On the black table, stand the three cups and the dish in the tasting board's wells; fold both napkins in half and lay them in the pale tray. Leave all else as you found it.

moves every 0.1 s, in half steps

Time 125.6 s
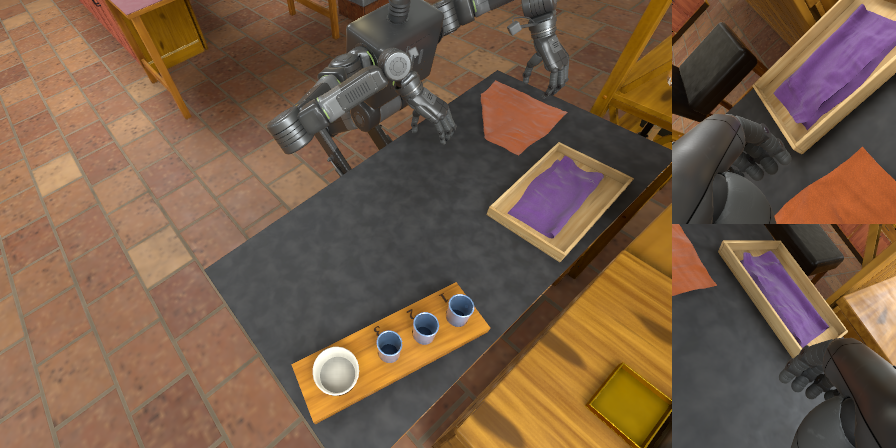C554 R545679451500600500592500461071t515504625i521589625m504589625r487590622l473589609e452658439 L626676486494599509444490582056t515488624i521418625m504418625r487417622l472415609e650635573

B483518527
B472528543
L503494518498498501500 B467532549
B470529544
B481520529
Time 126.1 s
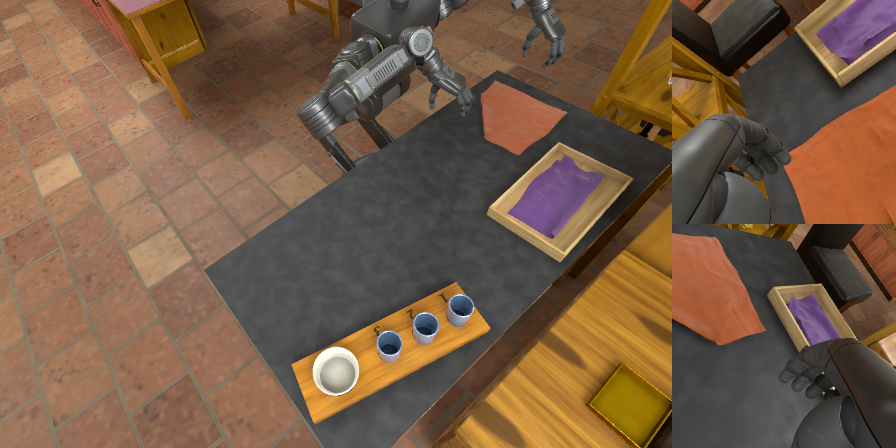C554 R562678477500600499597500475071t515504625i521589625m504589625r487590622l473589609e470657448 L636675523493600507432490572056t515488624i521418625m504418625r487417622l472415609e648635608

L495502483
hold
hold
hold
hold
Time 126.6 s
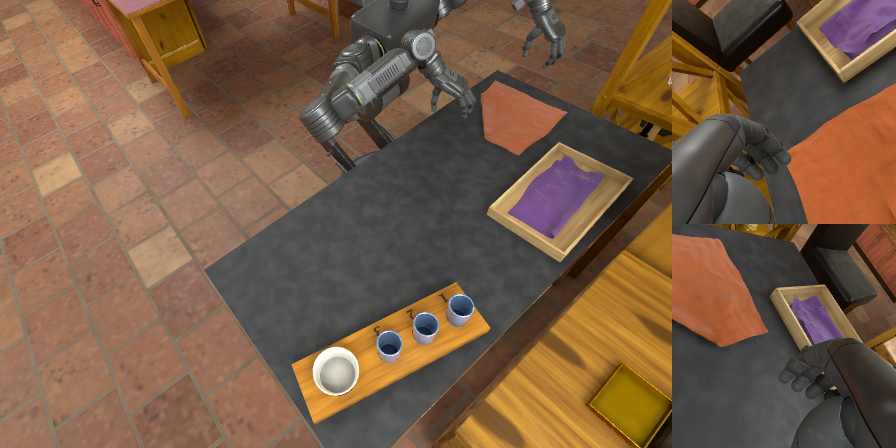C554 R563679474500600500597500476071t515504625i521589625m504589625r487590622l473589609e472658449 L637676521493599508431489572056t515488624i521418625m504418625r487417622l472415609e647635611

hold
hold
hold
hold
hold
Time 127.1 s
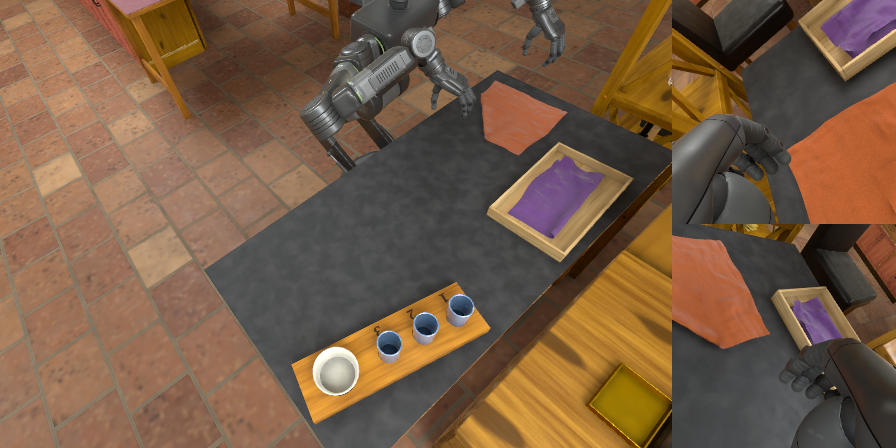C554 R563679475500600500597500476071t515504625i521589625m504589625r487590622l473589609e472658449 L637676522493599508431490572056t515488624i521418625m504418625r487417622l472415609e647635612

hold
L496512495497502497500t500495500i500505500m500504500r500505500l500505500
L492530484493504494500i500502500m500501500
L487558466487506490500t501488499i500505500m500503500
L484578453482506486500t500499500i500501500m500501500
